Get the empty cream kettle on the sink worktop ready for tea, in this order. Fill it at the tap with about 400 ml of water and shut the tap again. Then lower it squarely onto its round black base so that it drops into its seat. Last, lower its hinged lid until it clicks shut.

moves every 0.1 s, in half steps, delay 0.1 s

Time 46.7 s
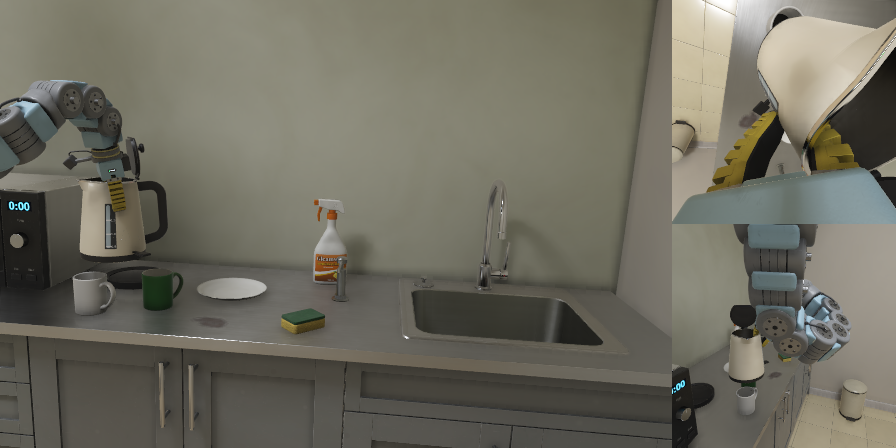C511 R364562590507596526449481584002e342516521

B486506499
R501492502507500502500 B490504499
B494502499
R504492499
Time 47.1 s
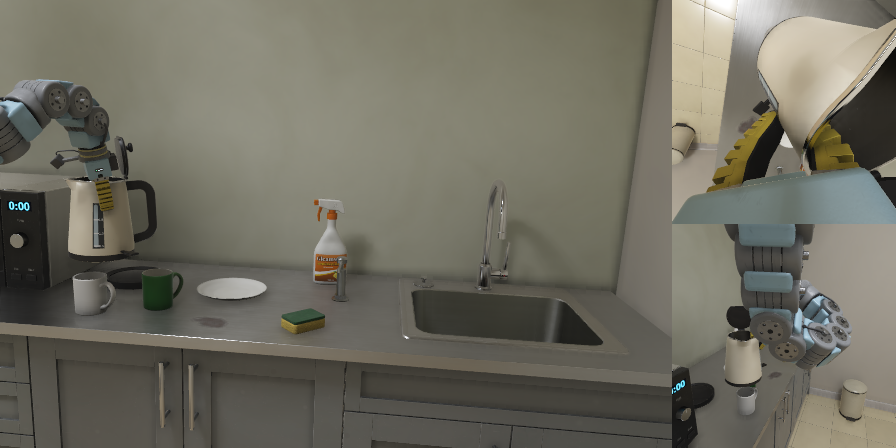C511 R357562590507596527449480584002e335516522

hold
hold
hold
hold
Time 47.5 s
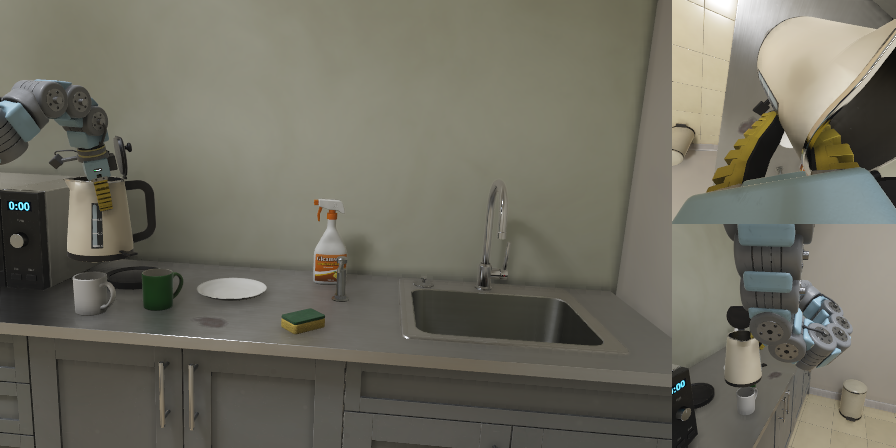C511 R357562589507596527450480584002e335516521

R500492508504502501500
R499494519504504501500
R496494532507506502500
R495494545507508502500
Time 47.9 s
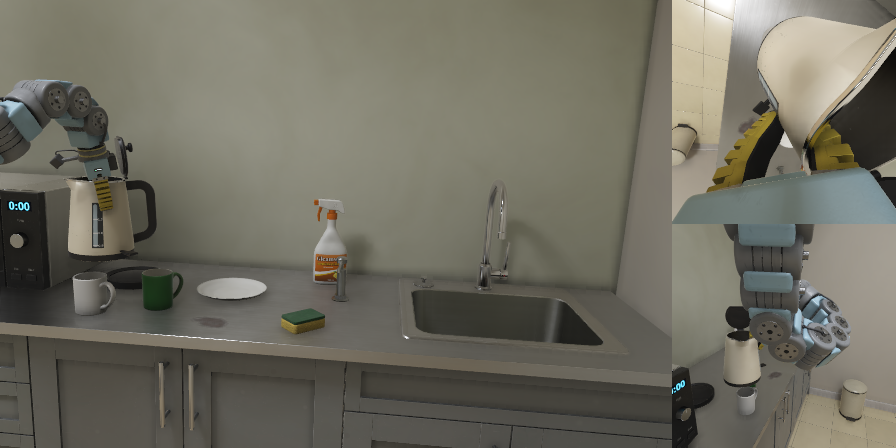C511 R357562591508596526451481585002e335516523

R495494559506512500500
R492494570506514500500
R490496581504514501500e519498573
R491496589504516501500e518498584
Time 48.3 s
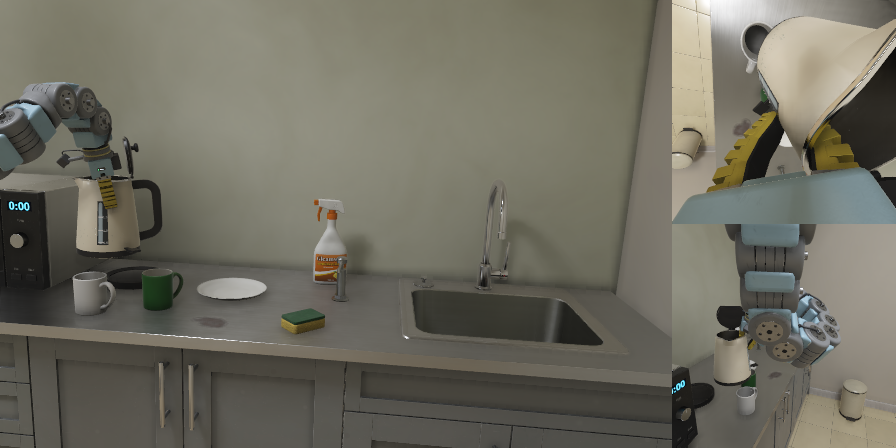C511 R356562604510596525459481589002e338517534

R489494592506518498500e514500583
R488496588508518500500e510504584
R491494589508518500500e505504588
R491494589508518498500e499504589
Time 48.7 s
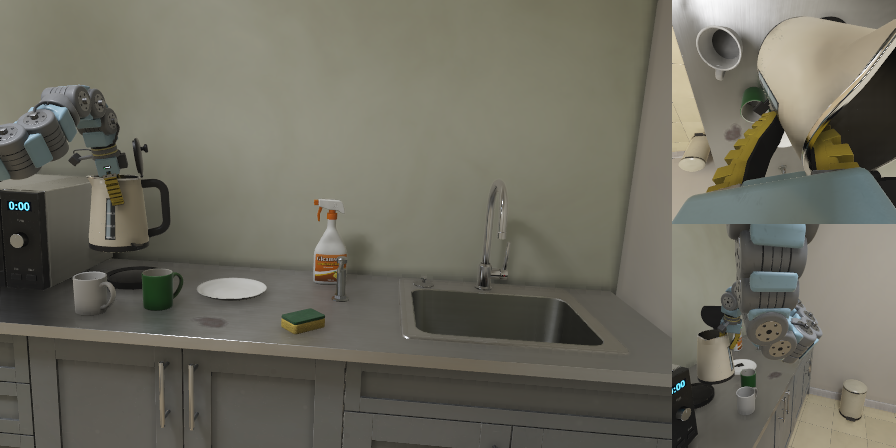C511 R353563621513597522469482594002e341517555

R491502585508516498500e493508585
R492510581508516498500e489512577
R494524570508512498500e484524564
R495538553508508498500e478542549
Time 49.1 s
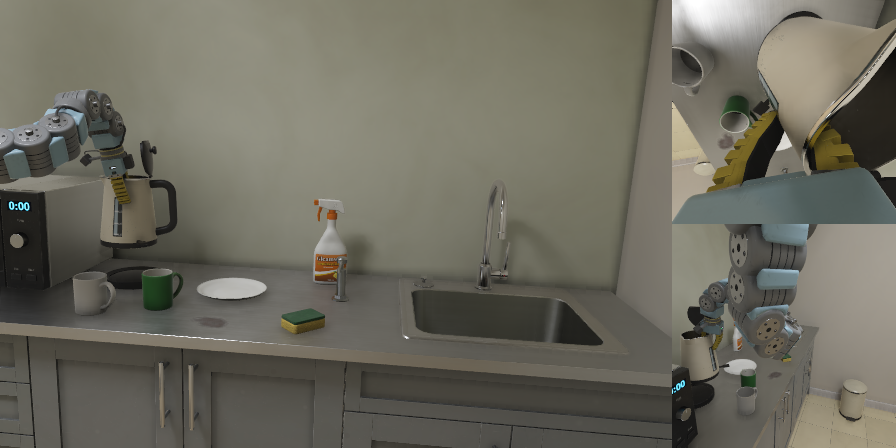C511 R351566643517597520484483597002e339519576

R498548532508506498500e478546526
R498552517e483540507
R502548506e489530497
R502536506e493522496
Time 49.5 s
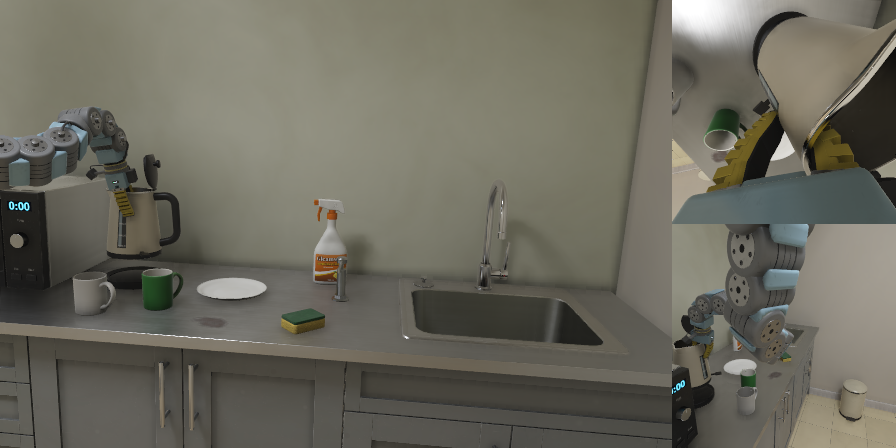C511 R350579651518597519489483598002e334528584

R503524503e497518495
R502514499e499514496
R502502499e501506496
Re501500496
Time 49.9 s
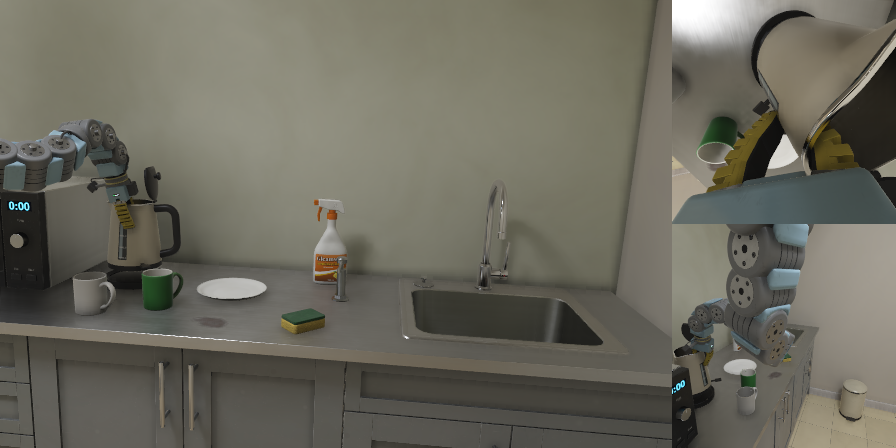C511 R349586652518596519489482598002e332532584

R504492499
hold
R502494501
R502500501503500497500
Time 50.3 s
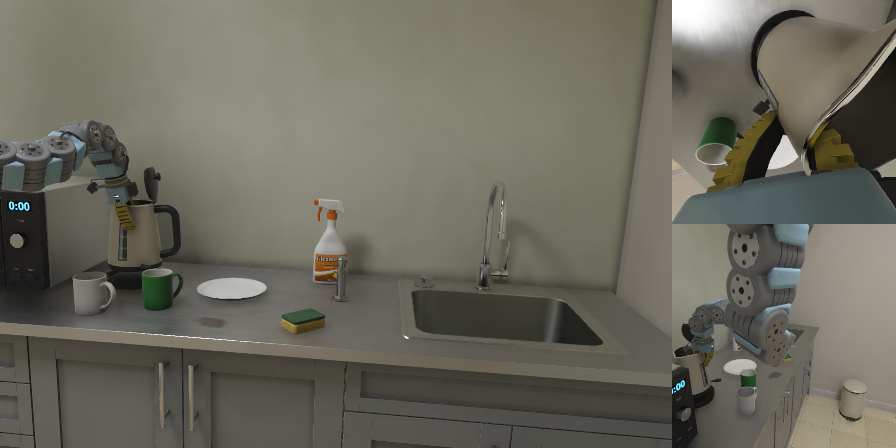C511 R349587652518596520489482598002e332532583

R501508502
R501514502
R501516502506500498500
R502514501
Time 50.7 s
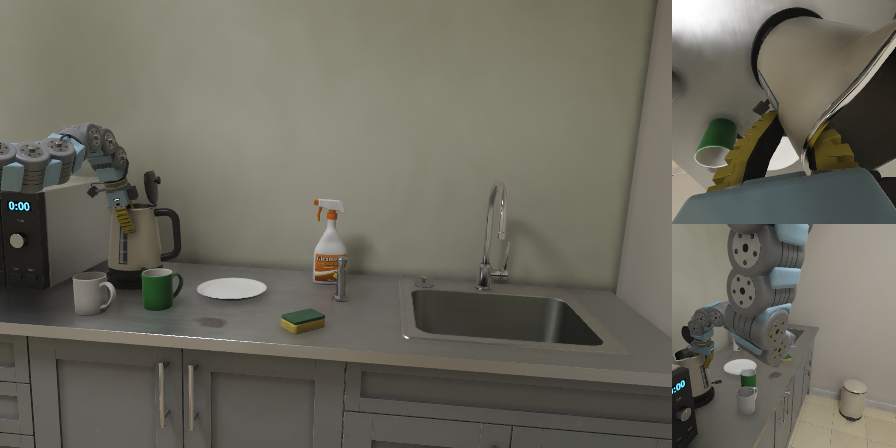C511 R350590652519596519488483598002e331534584

R502512501
R501510504
R501506502
R502500499
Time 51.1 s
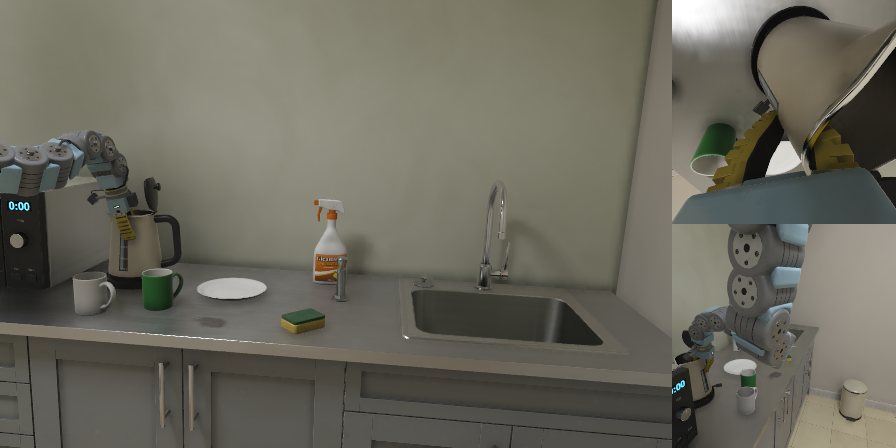C511 R350595652519596519488483598002e329537584

hold
hold
R502504499499500496535
hold
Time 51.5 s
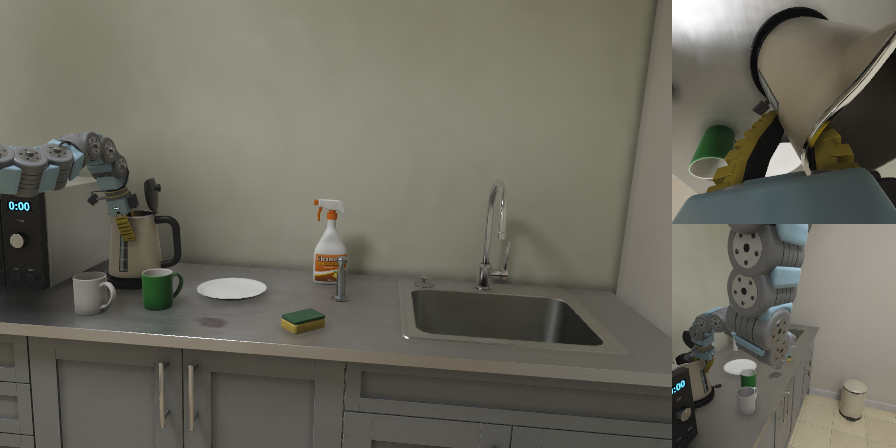C511 R350596653518596520489482598002e329537583

R500502500
hold
R500498500
R498488499498500501500
